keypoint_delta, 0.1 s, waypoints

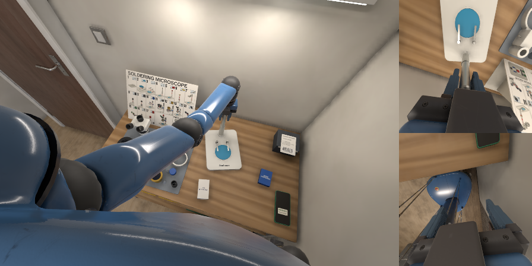R 244 794 -33, 1 100 5, 95 0 -30, 94. L 128 757 551, 0 100 0, -99 0 10, 30. Base. Camera 941, 0 86 52, 100 0 0

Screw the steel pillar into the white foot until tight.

R500500501499500498499500498 L500500500501501487500501513 B500500500
